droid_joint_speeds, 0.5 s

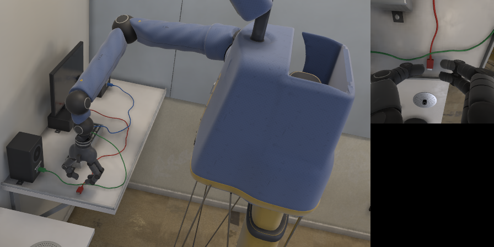R joints 80 19 -109 107 -68 -15 -8, 609 34 55, 0 5 -100, -100 -7 0, 31, tips 0 -28 159, 15 26 160, -15 26 160. Torso joints 902. Base. Camera 26 1228 1289, 14 -81 -57, -96 -25 13

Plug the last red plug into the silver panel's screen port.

[-0.13, -0.08, -0.04, -0.18, 0.09, -0.08, -0.06, 0.79, 0.000, 0.000, 0.000, 0.000, 0.000, 0.000, 0.000, 0.000, 0.000, 0.000, 0.000, 0.000, -0.002]
